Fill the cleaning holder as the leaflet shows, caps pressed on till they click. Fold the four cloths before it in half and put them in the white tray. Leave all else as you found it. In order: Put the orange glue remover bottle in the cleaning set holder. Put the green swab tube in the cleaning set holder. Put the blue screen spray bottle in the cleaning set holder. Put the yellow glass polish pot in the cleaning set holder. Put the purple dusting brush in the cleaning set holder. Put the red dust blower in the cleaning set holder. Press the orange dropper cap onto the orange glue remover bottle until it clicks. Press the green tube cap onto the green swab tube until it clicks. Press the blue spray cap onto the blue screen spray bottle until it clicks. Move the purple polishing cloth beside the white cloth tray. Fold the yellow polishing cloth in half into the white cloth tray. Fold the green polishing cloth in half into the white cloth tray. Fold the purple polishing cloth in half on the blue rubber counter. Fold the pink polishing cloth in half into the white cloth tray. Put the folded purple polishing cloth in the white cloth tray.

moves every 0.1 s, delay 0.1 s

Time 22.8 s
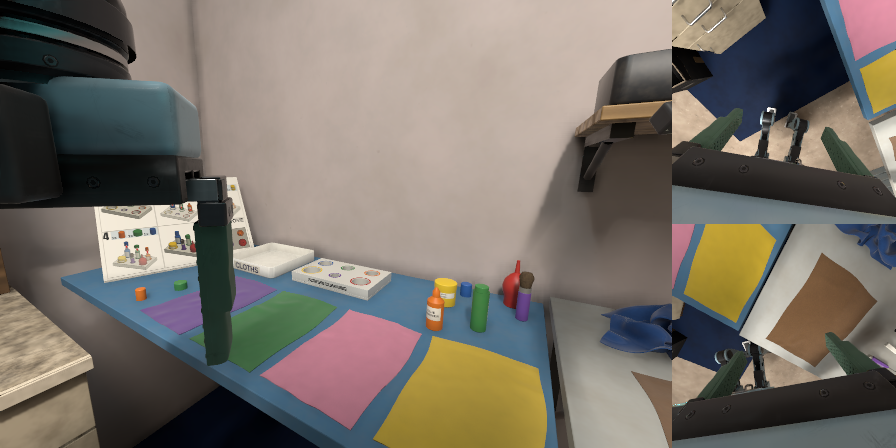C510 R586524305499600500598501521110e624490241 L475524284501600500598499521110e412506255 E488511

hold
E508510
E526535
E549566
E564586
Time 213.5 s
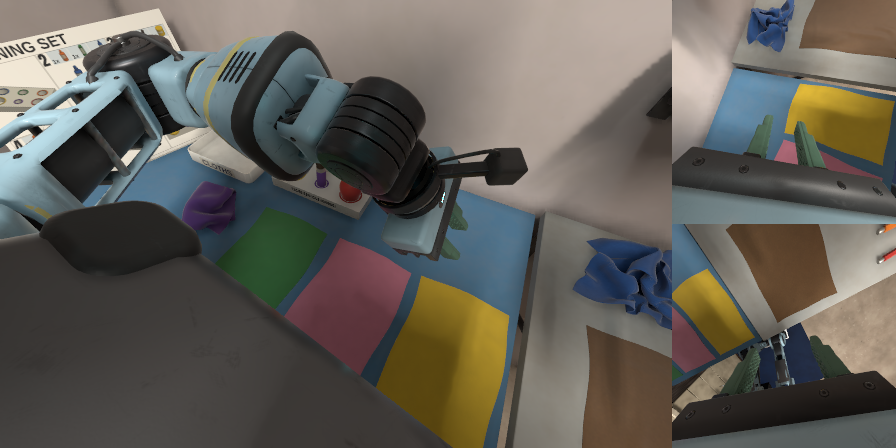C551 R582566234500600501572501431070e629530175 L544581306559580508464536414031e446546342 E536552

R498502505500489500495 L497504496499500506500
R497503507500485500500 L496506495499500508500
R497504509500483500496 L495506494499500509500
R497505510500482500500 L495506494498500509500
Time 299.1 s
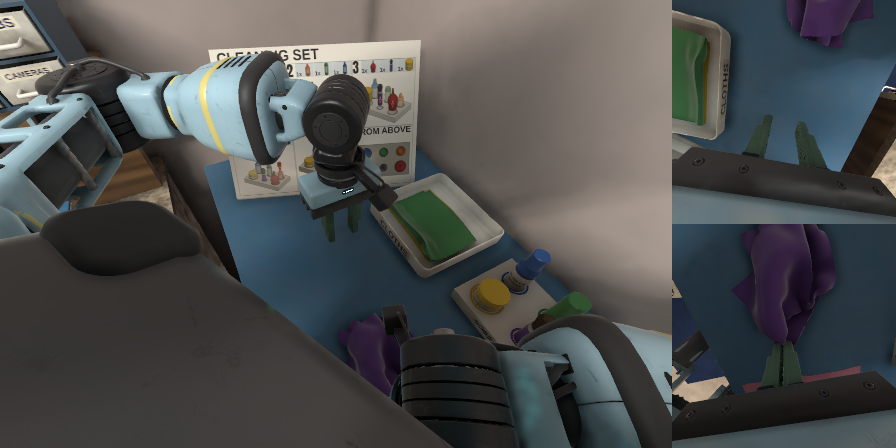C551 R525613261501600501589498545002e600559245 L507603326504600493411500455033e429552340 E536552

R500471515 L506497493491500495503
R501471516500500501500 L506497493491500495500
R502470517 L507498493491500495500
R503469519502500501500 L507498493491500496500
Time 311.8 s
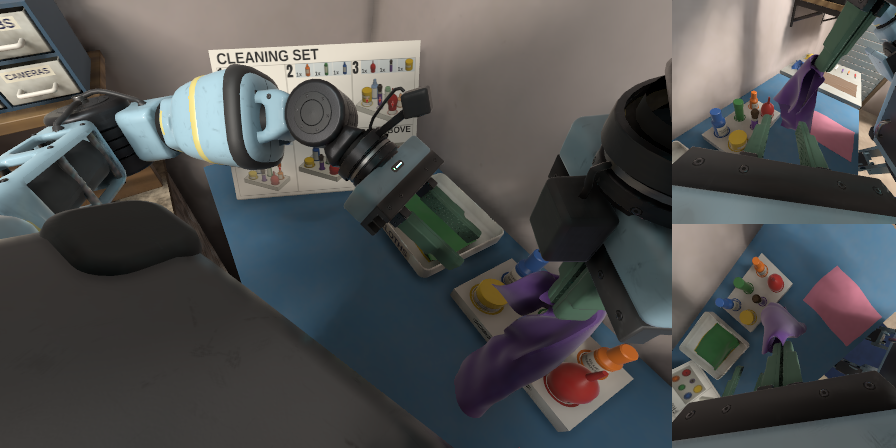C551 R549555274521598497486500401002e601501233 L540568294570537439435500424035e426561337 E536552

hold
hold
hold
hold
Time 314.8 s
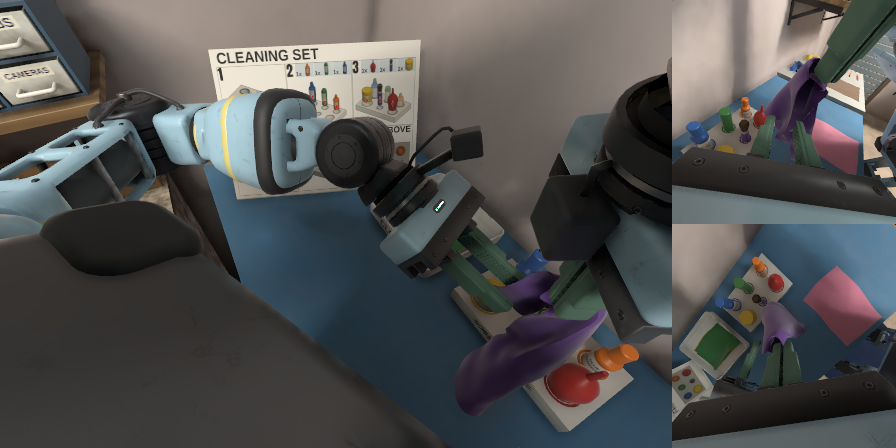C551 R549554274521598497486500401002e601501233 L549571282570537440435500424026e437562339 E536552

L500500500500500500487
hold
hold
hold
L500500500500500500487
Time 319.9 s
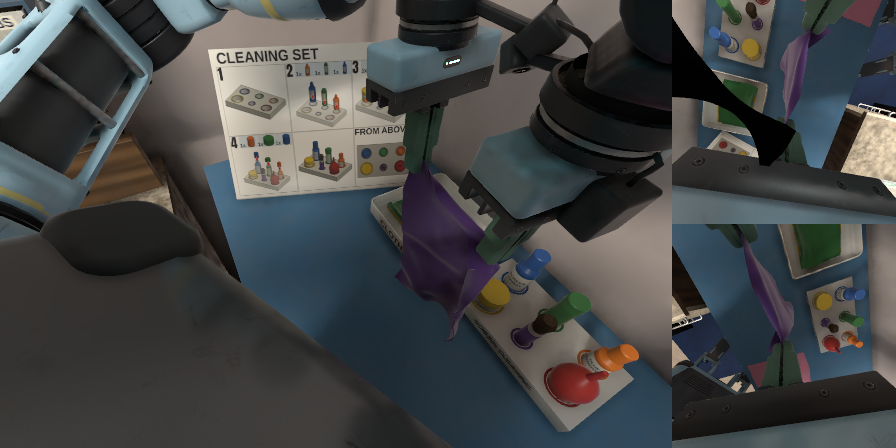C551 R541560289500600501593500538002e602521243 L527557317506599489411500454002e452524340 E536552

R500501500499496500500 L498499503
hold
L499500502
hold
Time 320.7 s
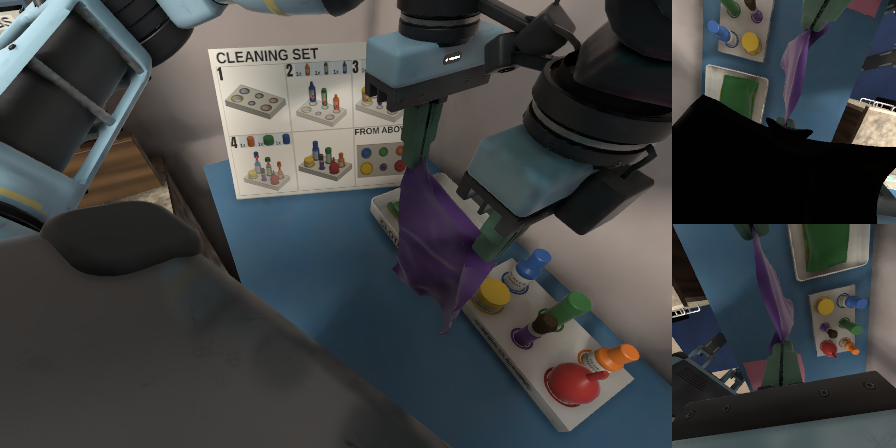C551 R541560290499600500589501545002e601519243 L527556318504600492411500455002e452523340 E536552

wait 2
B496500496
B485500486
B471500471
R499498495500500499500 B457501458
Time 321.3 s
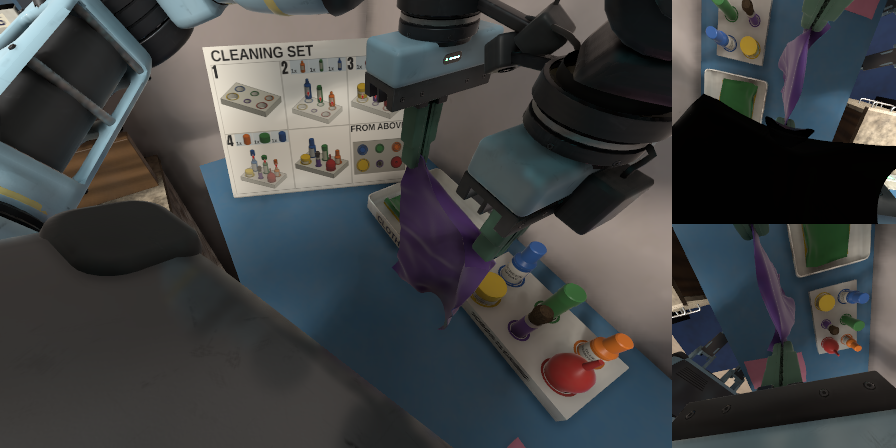C551 R540560290499600500589501545002e601519245 L527557318504600491411499455002e451523340 E536552

B447501449
L498499499501500500500 B443501445
B444501445
B449502449
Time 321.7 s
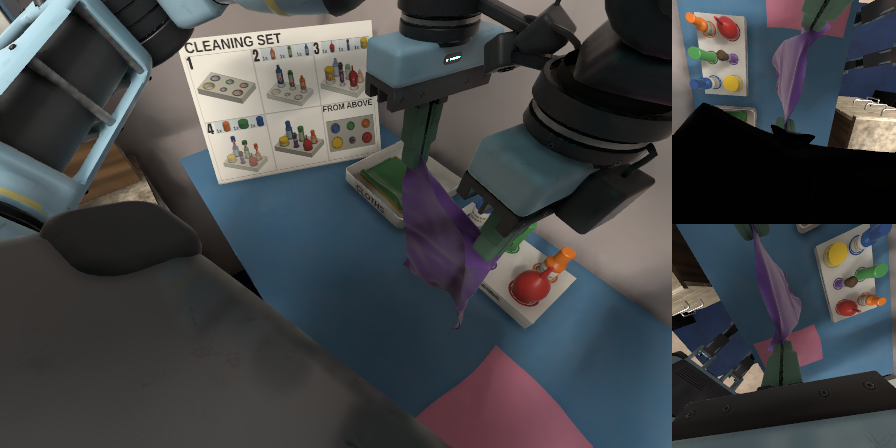C551 R541560290499600500589500545002e601519244 L527556318504600492411500455002e453523340 E536552

B458501459
B471500472
B488500487
hold
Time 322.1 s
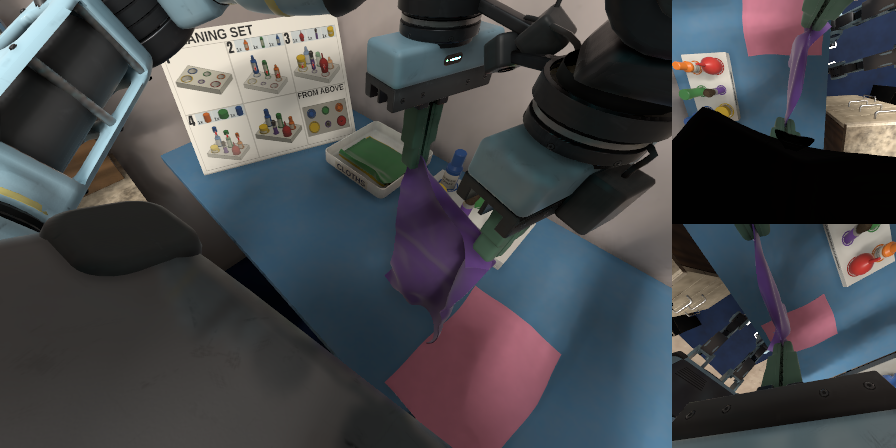C551 R541560290500600501589500545002e602519245 L527556318504600493411500455002e453523342 E536552

hold
hold
hold
hold
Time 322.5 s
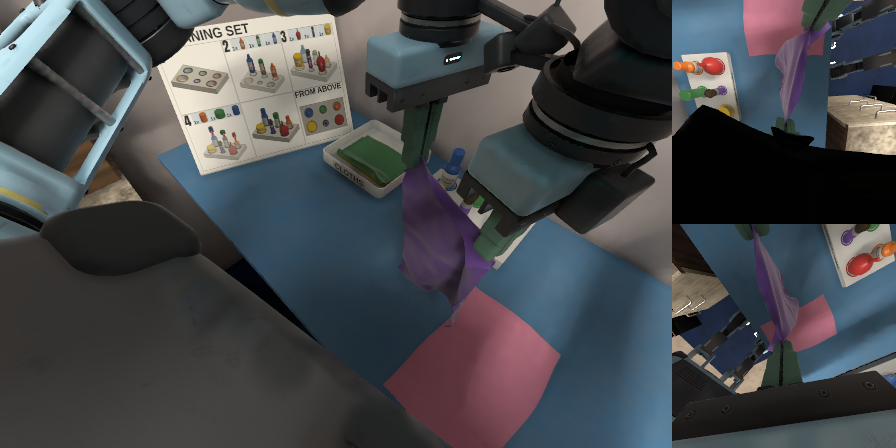C551 R541560290499600500589500545002e601519243 L527557318504600492411500455002e453523340 E536552

hold
hold
R500500500500500500500 L500500500
hold
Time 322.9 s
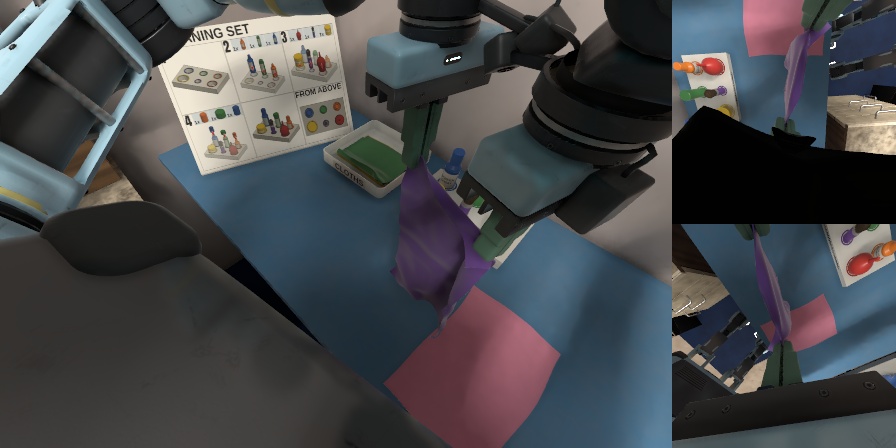C551 R541560290500600500589500545002e601519243 L527557318504600492411500455002e453523340 E536552

hold
hold
hold
hold
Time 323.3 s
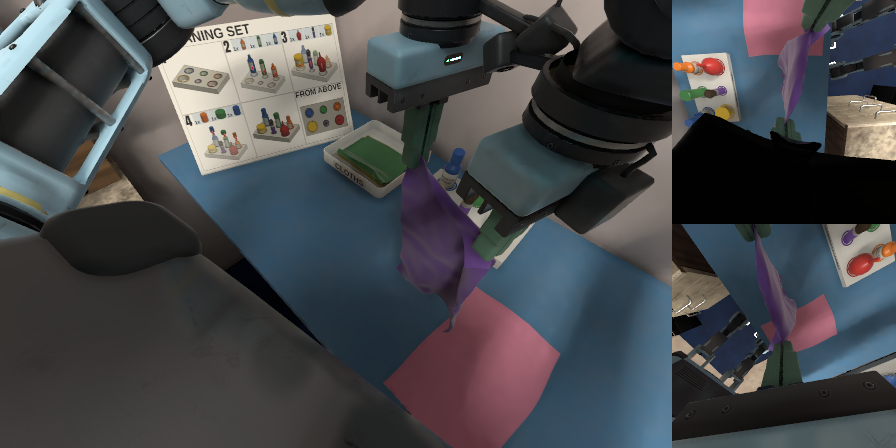C551 R541560290499600500589500545002e601519243 L527557318504600492411500455002e453523340 E536552

hold
hold
hold
hold
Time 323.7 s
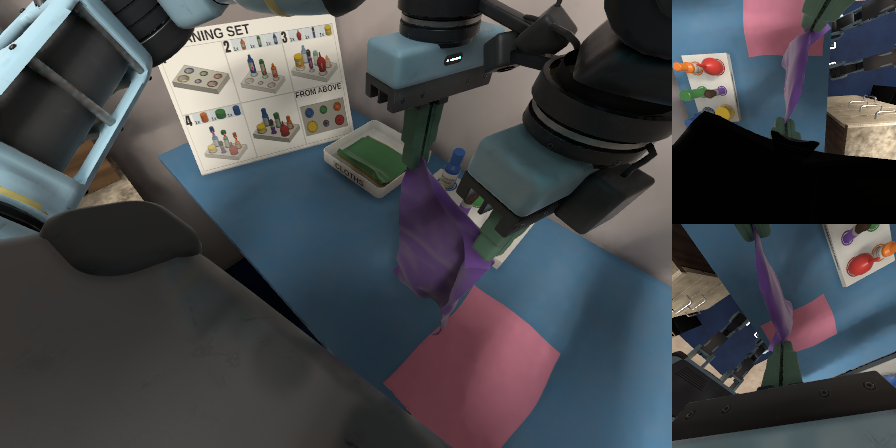C551 R541560290499600500589500545002e601519243 L527557318504600492411500455002e453523340 E536552

hold
hold
hold
hold
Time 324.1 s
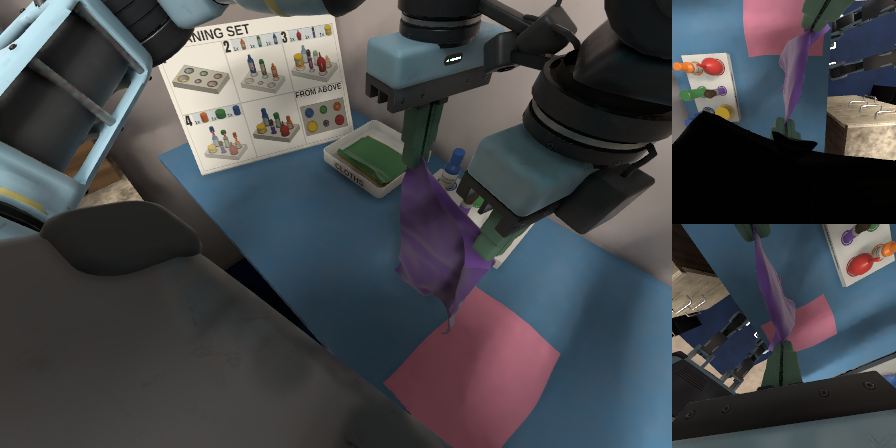C551 R541560290500600500589500545002e601519243 L527557318504600492411500455002e453523340 E536552

hold
hold
hold
hold
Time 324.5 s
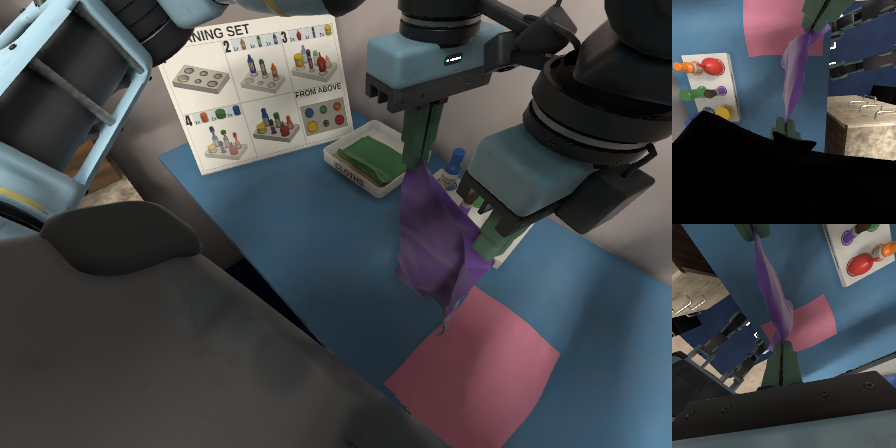C551 R541560290499600500589500545002e601519243 L527557318504600492411500455002e453523340 E536552

hold
hold
hold
hold
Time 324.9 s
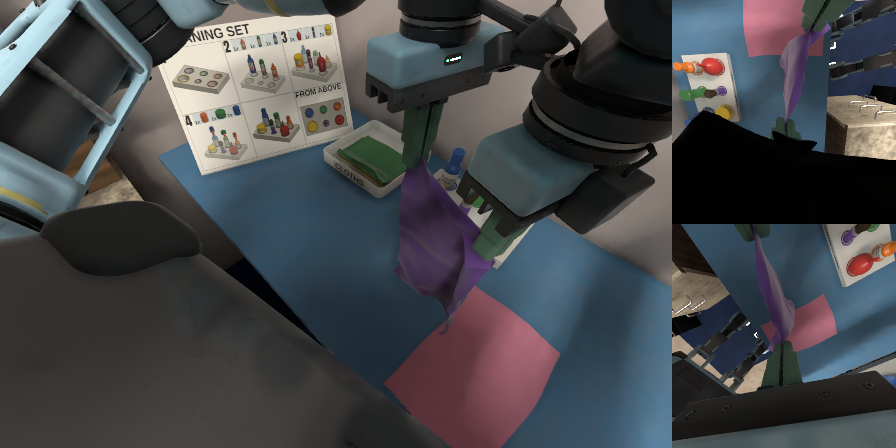C551 R541560290499600500589500545002e601519243 L527557318504600492411500455002e453523340 E536552

hold
hold
hold
hold
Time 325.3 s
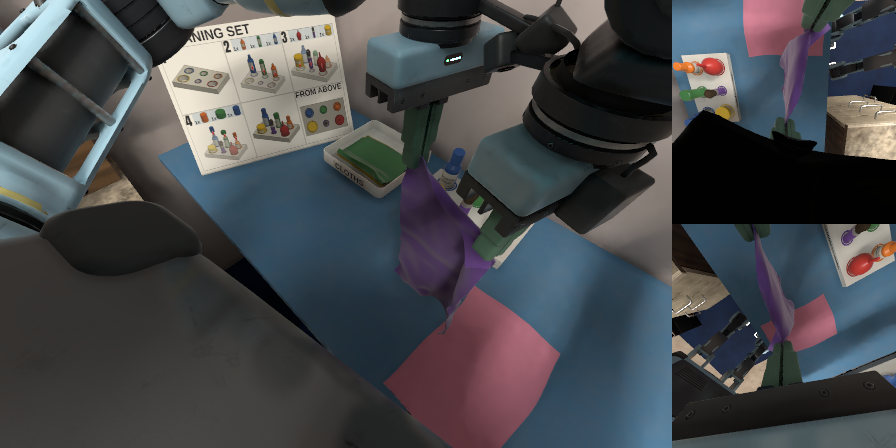C551 R541560290499600500589500545002e601519243 L527557318504600492411500455002e453523340 E536552

hold
hold
hold
hold
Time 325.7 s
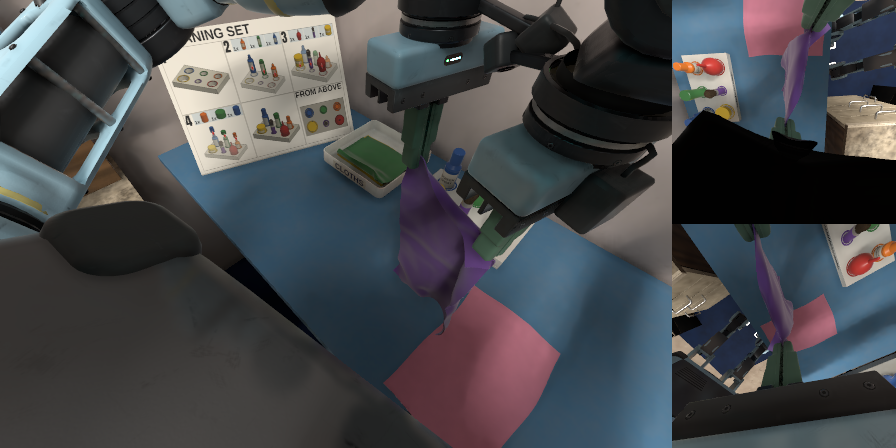C551 R541560290499600500589500545002e601519243 L527557318504600492411500455002e453523340 E536552

hold
hold
hold
hold
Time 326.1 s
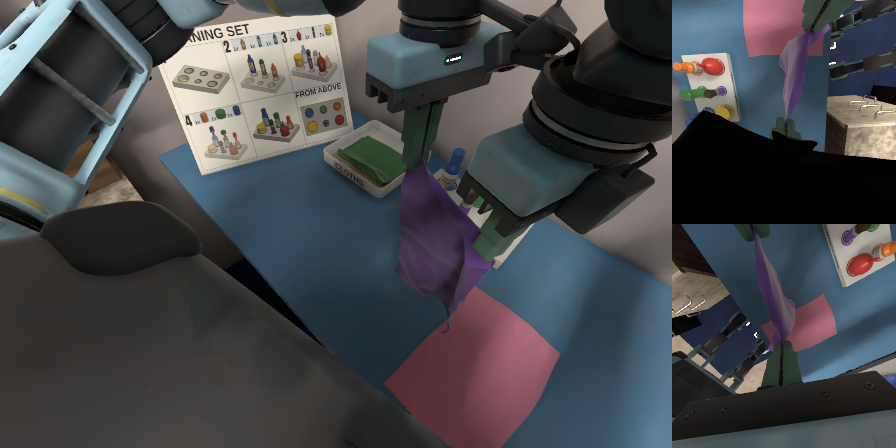C551 R541560290499600500589500545002e601519243 L527557318504600492411500455002e453523340 E536552

hold
hold
hold
hold
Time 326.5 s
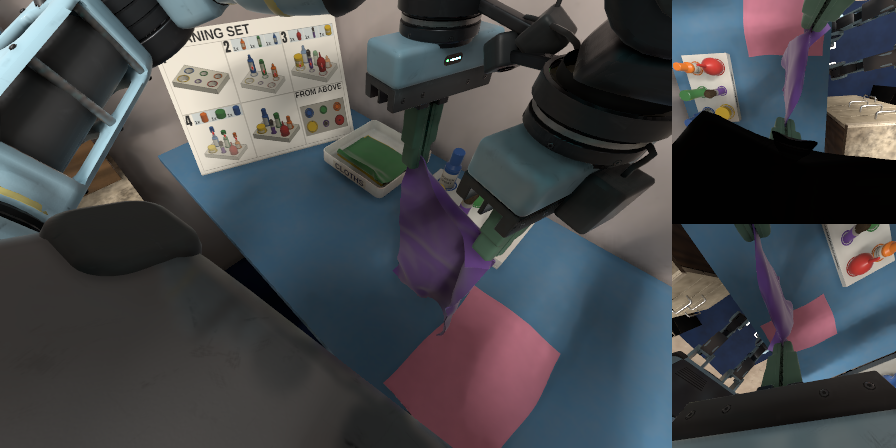C551 R541560290499600500589500545002e601519243 L527557318504600492411500455002e453523340 E536552

hold
hold
hold
hold
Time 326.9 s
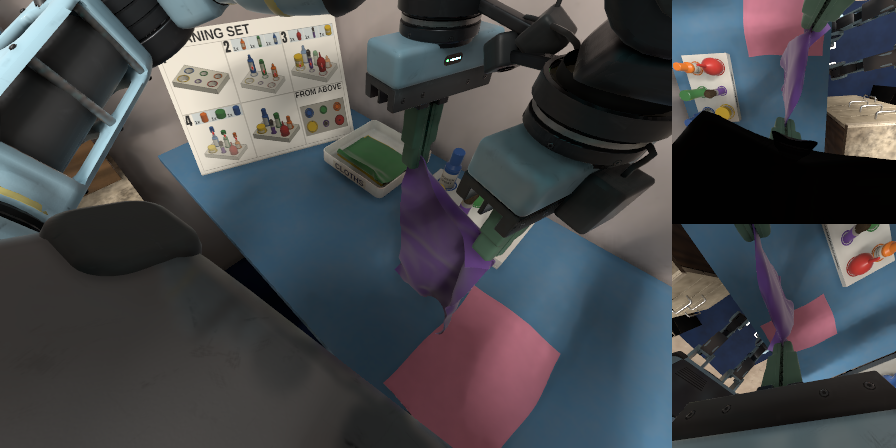C551 R541560290499600500589500545002e601519243 L527557318504600492411500455002e453523340 E536552

hold
hold
hold
R501501502 L500500502
R503501505500499500500 L501501505501499501500
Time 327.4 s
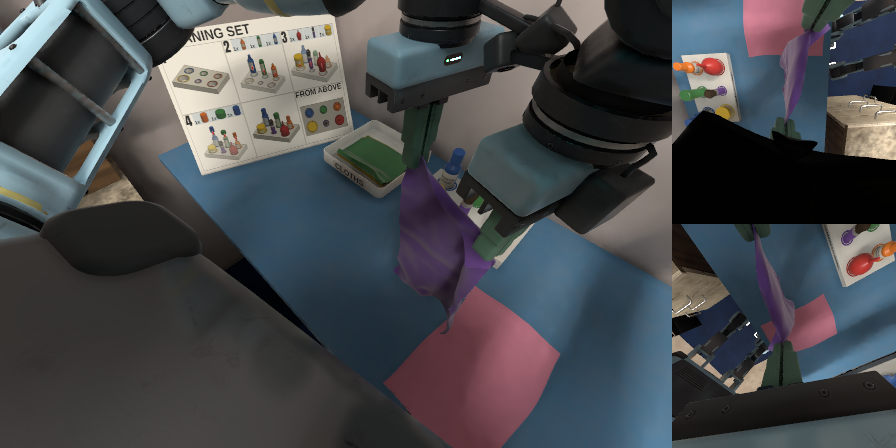C551 R541560290499600500589500545002e601519243 L527557318504600492411500455002e453523340 E536552

R506503509500498500500 L503502509502498501500
R508504514500497500500 L505502513502497501500
R510505518499496500500 L506503517502496501500
R512506522499495499500 L507504520503495502500
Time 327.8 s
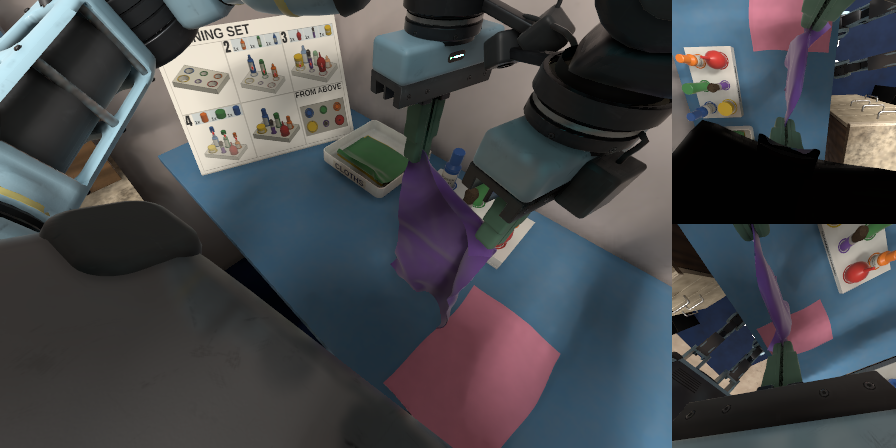C551 R543561295499600500587500549002e601520244 L529557322503600494412500452002e454523340 E536552

R513507523500495499500 L507505521503495502500
R514508523500495500500 L507505521503495502500
R513508523500495500500 L507504520503495501500
R513507522500495499500 L507504519503495501500
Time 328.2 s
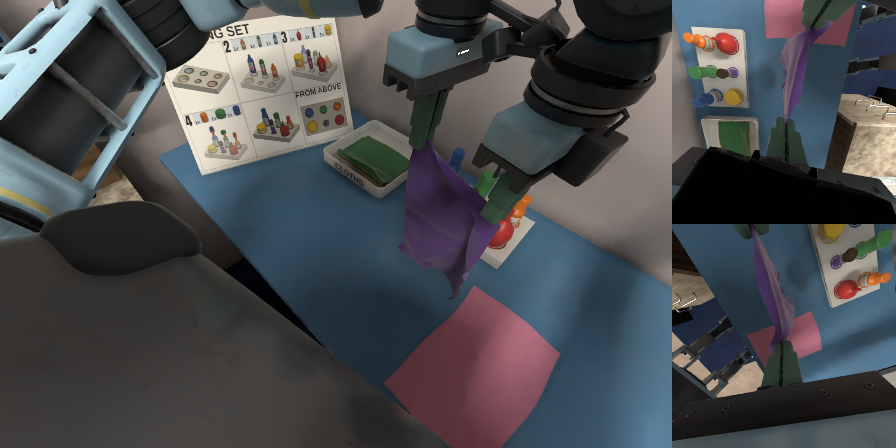C551 R549564305499600500583501555002e599523247 L532559331500600498416499445002e457524340 E536552

R513507521500496499500 L507505518502495501500
R512507521500496500500e493502506 L507505518501495500500e505500499
R513507521500495500500e491501507 L508505519500496500500e506500499
R513506522500495499500 L508504520501496500500e507499498
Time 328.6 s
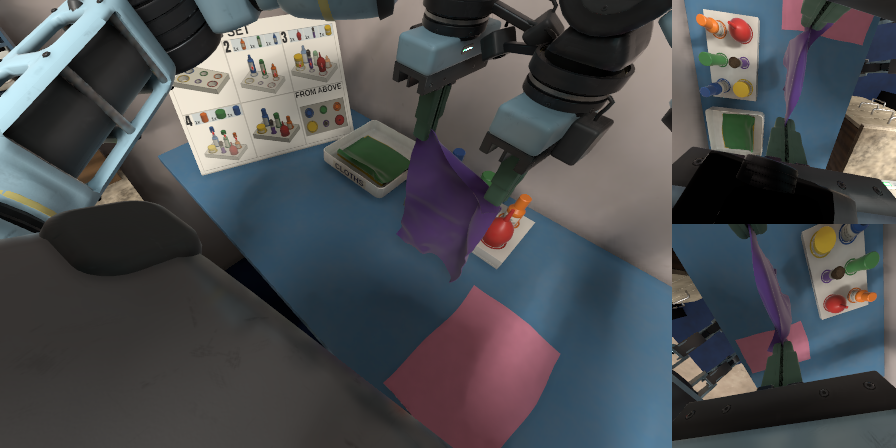C551 R554567314499600500580501561002e596525250 L535561339500600500421500439002e460524339 E536552

R513507522500495499500 L508505520501495500500
R513507521501496500500e490502508 L508504519500495500500
R512505520501496500500 L508503517500496500500
R511507517500496500500 L507505515501496500500
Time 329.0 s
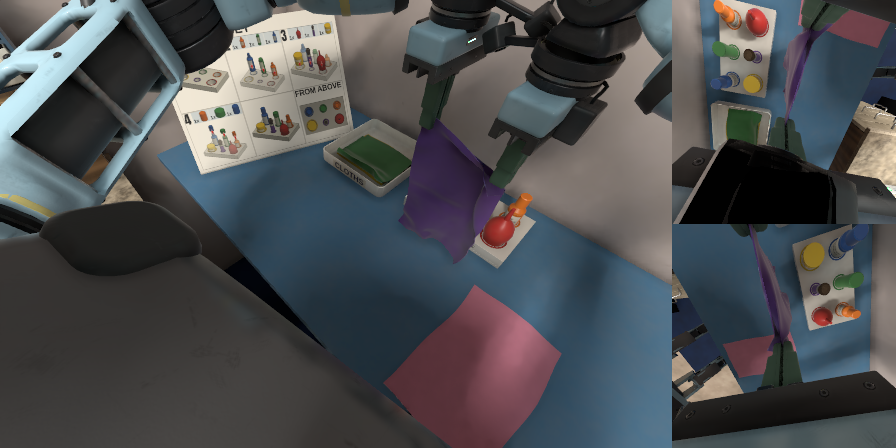C551 R559569323500600500575500566002e591526253 L539563347500600499425499434002e464524338 E536552

R508510512 L504507511501497500500
R505508508500498499500 L502506508
R503508504 L501507504500499500500
R501509500 L500508500
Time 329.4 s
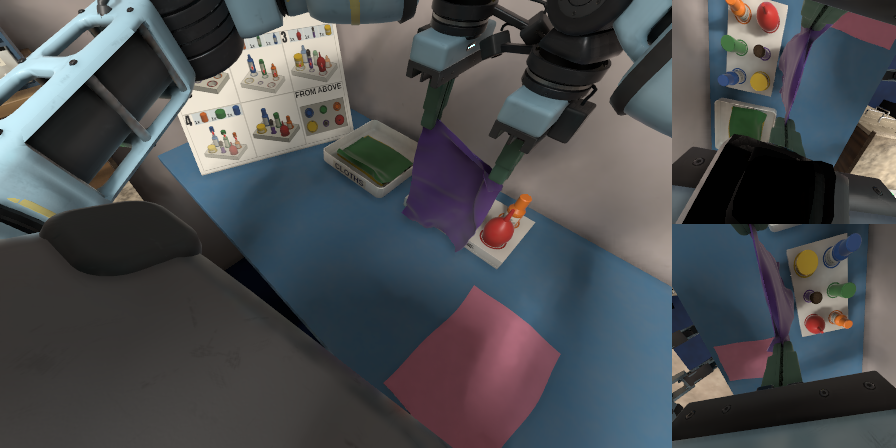C551 R562573328500600500572500569001e587528256 L541566351500600500427500432002e466525338 E536552

R500511498 L498509498
R499511497 L496510497
R496511495 L494511495
R493511492 L492511493
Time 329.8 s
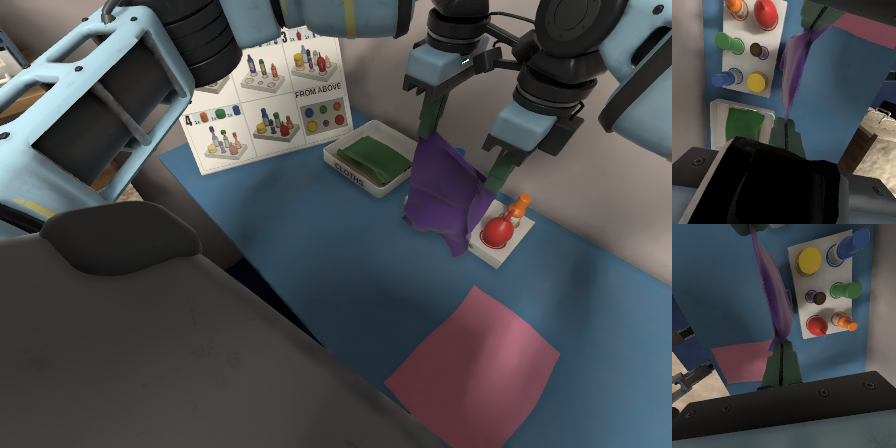C551 R561577328500600500572500569001e588530256 L540570350499600500427499431002e465528339 E536552

R490512489 L489510490
R488512488 L487511488
R488513487 L487512487
R488514487e506505497 L487513487
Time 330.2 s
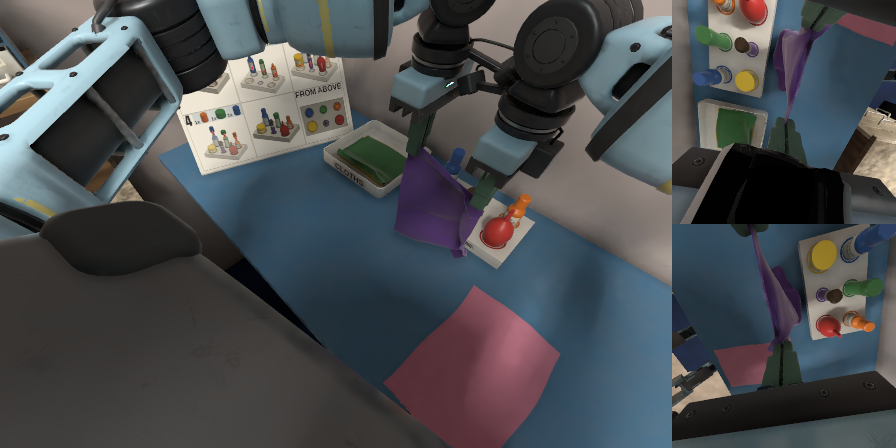C551 R557582323500600500572500569001e591533254 L535575346500600500427500431002e460530340 E536552

R487516487500500500500e506504496 L486515487
R487517487 L485516486
R487518486 L485516486
R486518486 L485518486
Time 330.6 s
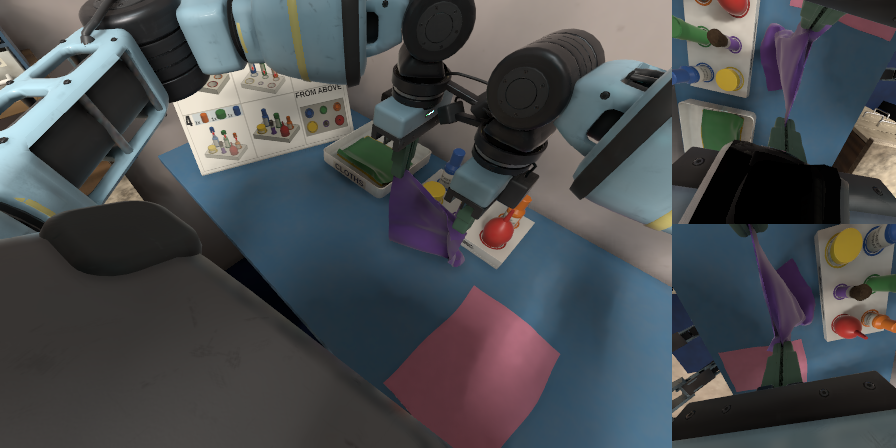C551 R551589318500600500572500569001e593536253 L530582340500600500427500431002e454534342 E536552

R486517486 L486518486
R487517487 L486517487
R487517487 L486516487
R487517487 L486516487
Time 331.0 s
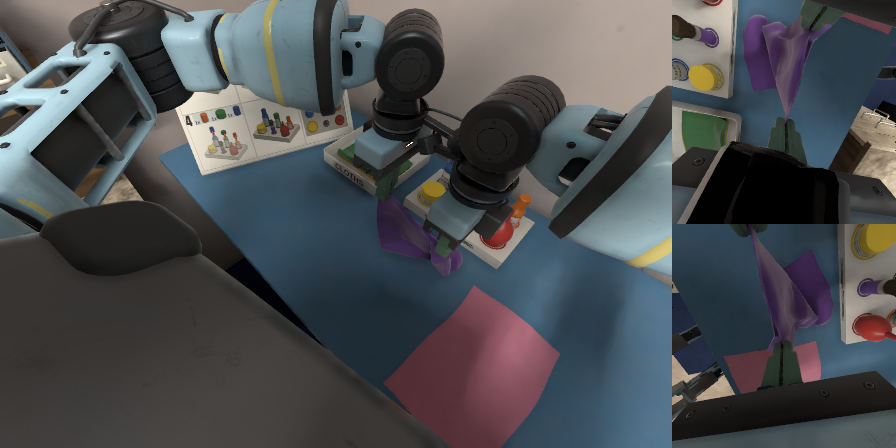C551 R545597312500600500573500569001e594540252 L524590334500600500427500431002e448538342 E536552

R488517488 L487516487
R488517488 L487517487e488505500
R488517488 L487517488e487504500
R488516488 L488516488
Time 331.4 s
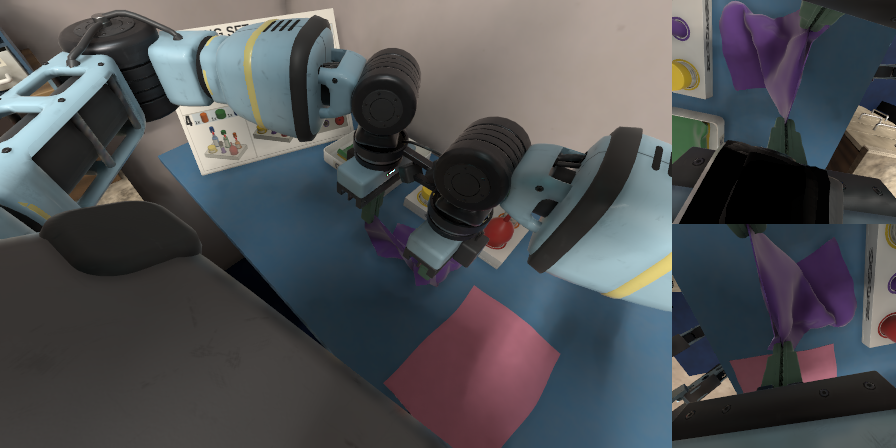C551 R539604306500600500573500569001e594544252 L518597329500600500427500431002e443541342 E536552

R488516488e498505501 L488515488
R489515489 L488515489
R490514490 L489514490
R490514490 L490514490
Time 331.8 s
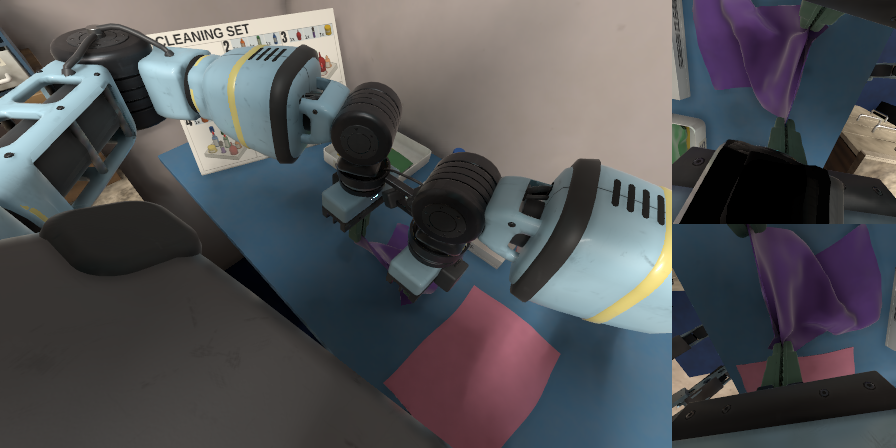C551 R534610302500600500573500569001e594547253 L513604324500600500427500431002e438543342 E536552

R490514490 L490514491
R490514491 L490513490
R491513491 L490513490
R491513491 L491513491
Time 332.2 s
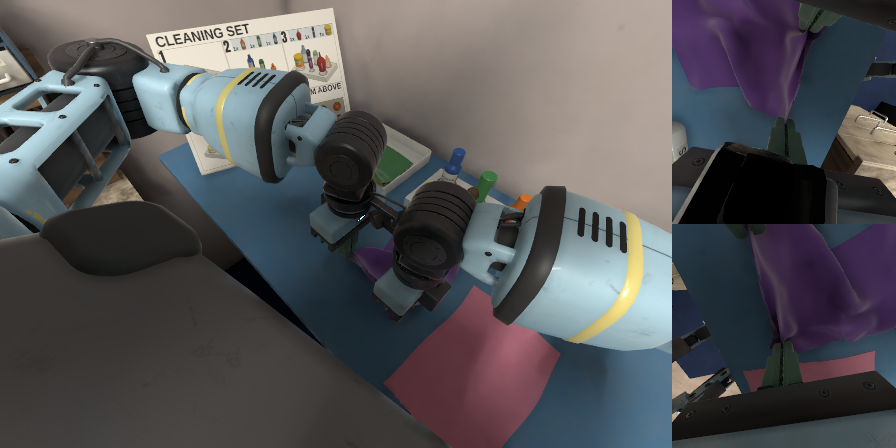C551 R530616298500600500573500569001e592551253 L509610320500600500427500431002e435547341 E536552

R491512491 L491512492
R492511492 L491511492
R493510493 L492510493
R493510494 L494509494
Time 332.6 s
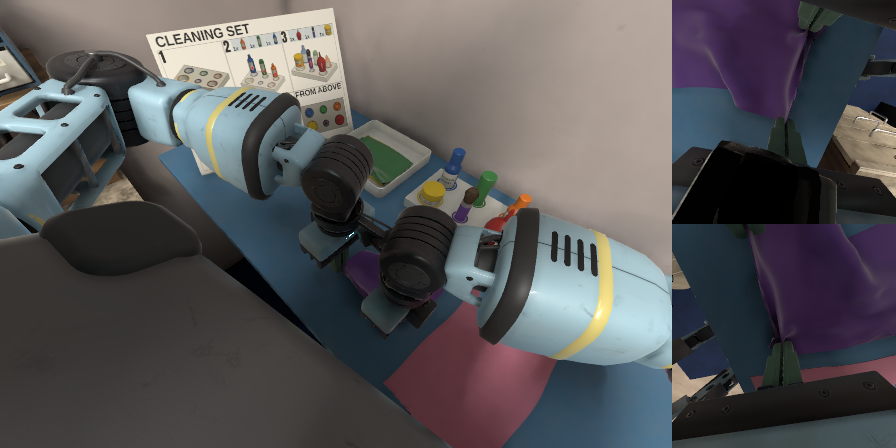C551 R526622294500600500573500569001e591554253 L505615316500600500427500431002e433549341 E536552

R495508495 L495508495
R496506496 L495507496
R497505496 L495506495
R497503497 L495507495
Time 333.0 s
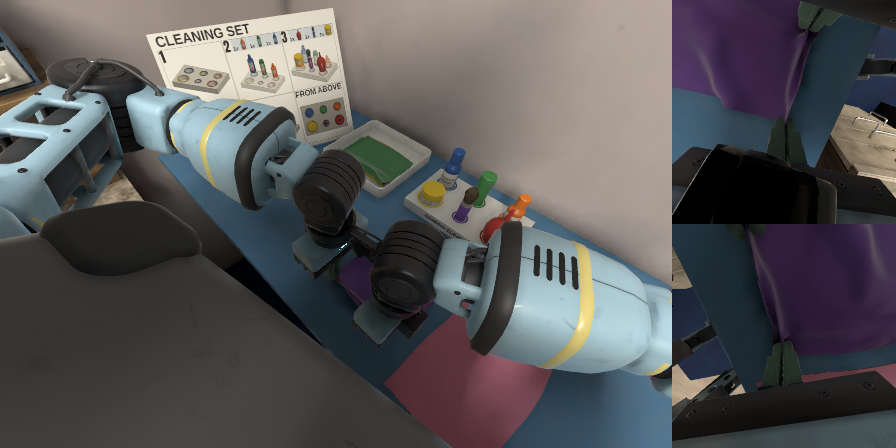C551 R524625292500600500572500569001e590557254 L502618314500600500427500431002e431551340 E536552

R498502498 L495507495
L495507495
L495507496e497499500
L495506496
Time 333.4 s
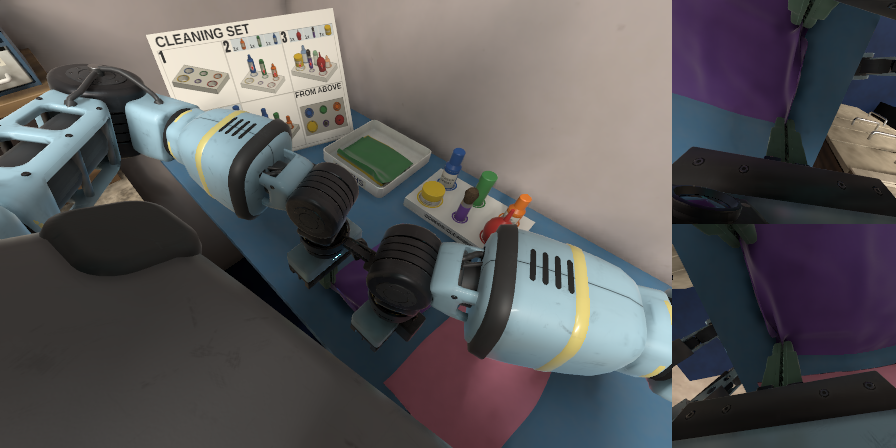C551 R523625291501600500572499569001e589557254 L500621312500600500427500431002e430553340 E536552

R500500499 L496505497
R500500500 L497504498
R501500501
L499502499
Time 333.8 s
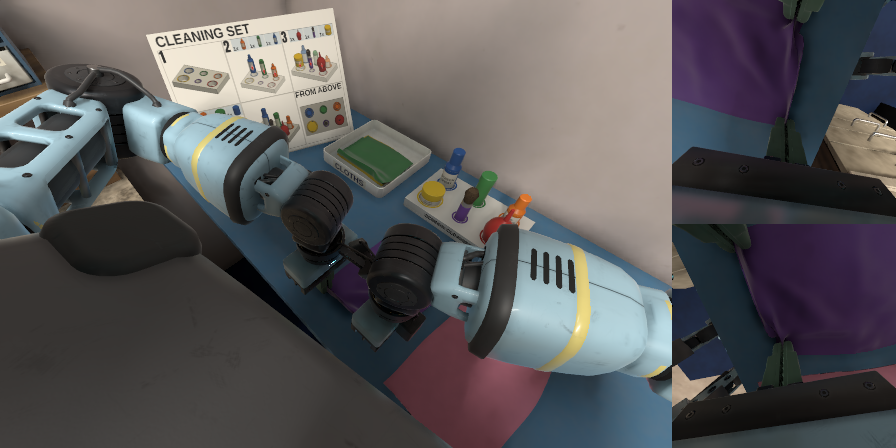C551 R524625291500600500572500569001e590557254 L499623311500600500427500431002e429553340 E536552

R501499500 L499502499
hold
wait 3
R500501500
hold
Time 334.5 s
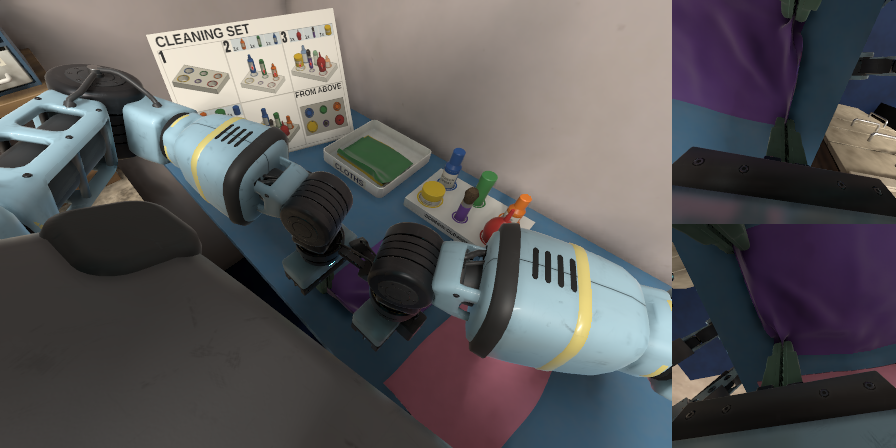C551 R524625291500600500572500569001e590557254 L499623311500600500428500431002e429553340 E536552

R500502500
R500502500
R500502500
R500503500 L499503500
R500504500
hold
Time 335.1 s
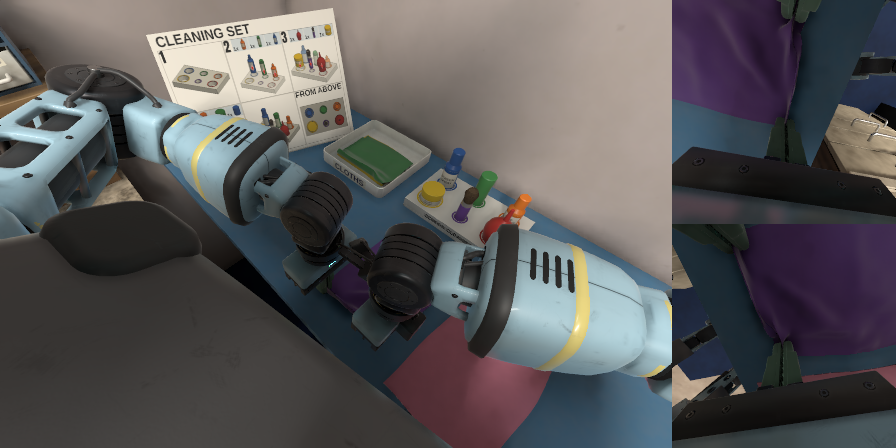C551 R524625292500600500572500569001e590557254 L499623311500600501428500431002e429553340 E536552

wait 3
L499502499
R500504499500500500510 L499502499499500500510
R499504499500500500505 L498502499499500500505
R499503499 L498501499
R498503498500500501505 L499500498
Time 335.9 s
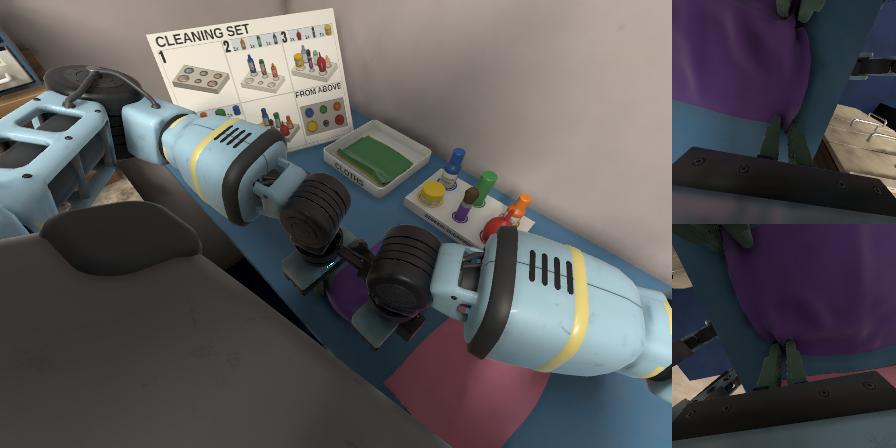C551 R524626292501600500573499569004e590557254 L498624311500600500428500431006e428554340 E536552

R497503497500500501508 L498500498500500500509
R497503497 L498500498
R498503498499500500505 L498500498500500500511
R498503498e499498501 L498500498
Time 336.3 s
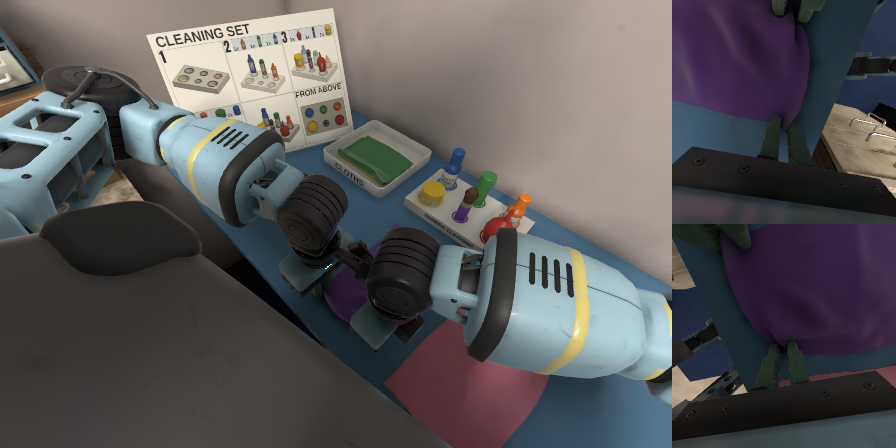C551 R523626291500600501573499569012e590558254 L498624310500600500428500431013e428554340 E536552

R498503498500500500504 L497500497
L497500497
R498503498500500501503 L497501497500500500504
R497503497 L496500497
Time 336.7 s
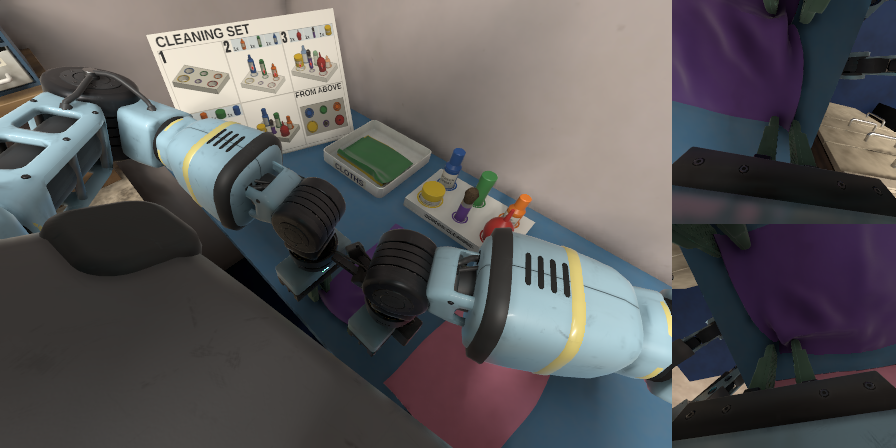C551 R522626290501600501573499569021e589557254 L497624308500600500428500431016e427554339 E536552

L496500497
R497503498 L497500498
R497503497499500500503
L499500499
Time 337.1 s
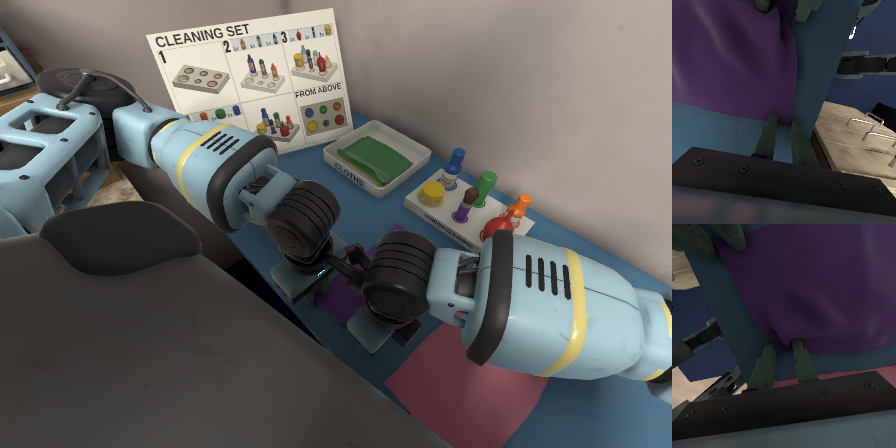C551 R522626290500600501573499569025e589557254 L495624307500600500428500431020e426554339 E536552

hold
hold
hold
R498502499 L500499500
R499500499
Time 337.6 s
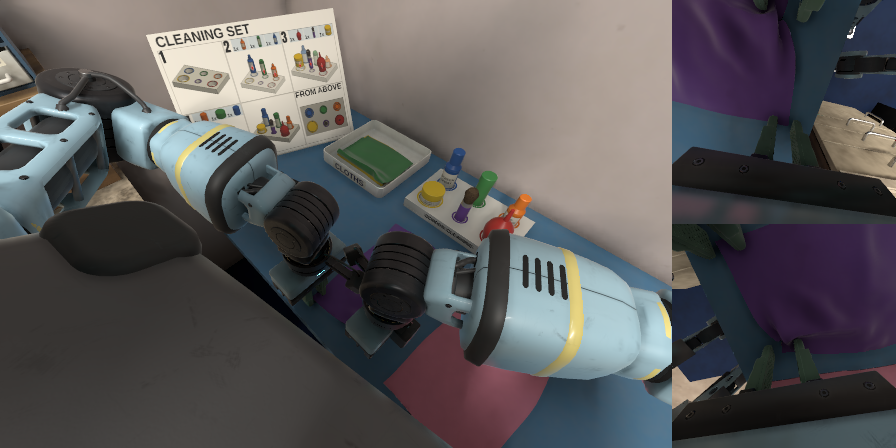C551 R522626290501600501573499569028e589557254 L495624307500600500428500431020e426554339 E536552

R499498499 L500497500
R499495500 L500495499
R500492500 L500493499
R501490500 L500492500
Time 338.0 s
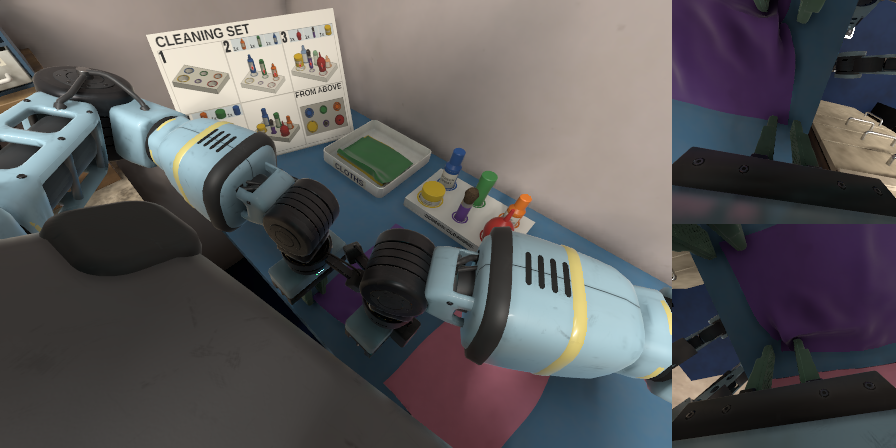C551 R521624289501600500573500569028e589556254 L495622307500600500428500431020e426553339 E536552

R502489500 L502490500
R503488500 L504489500500500500503
R508488497 L511489499
R513488494500500500503 L518489497500500500504
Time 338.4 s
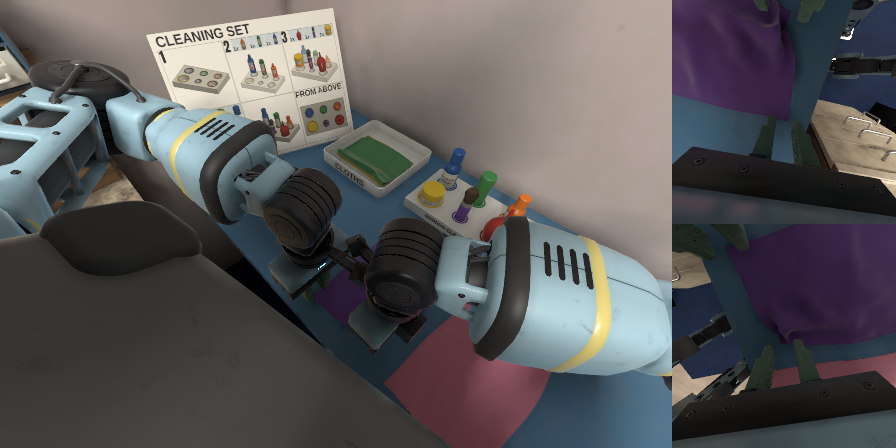C551 R522620289500600500573500569028e590554254 L495618307500600500428500431023e426552339 E536552

R518488491 L525489496
R521489489 L529489495500500500503
R520490490 L528490495
R517492491e516491488 L525492496e528494502
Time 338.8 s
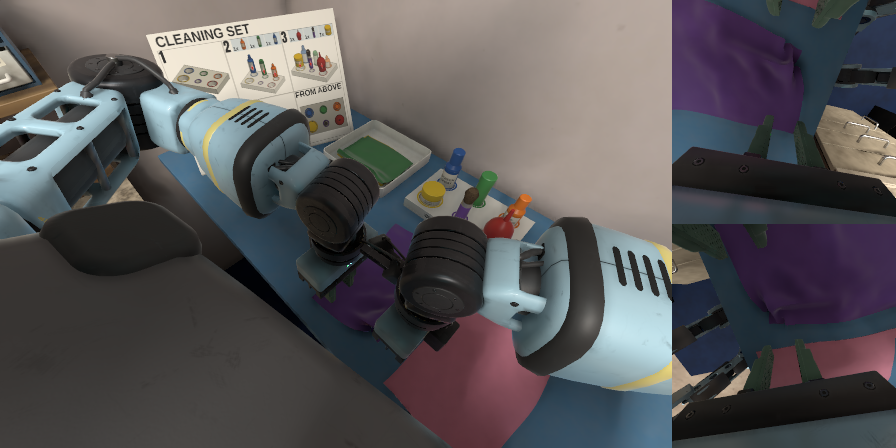C551 R531614285500600500573500569031e597551250 L507613305500600500427500431030e437551341 E536552

R512495494 L517495497
R508497496 L510497498
L505498499
L502499500500500500500
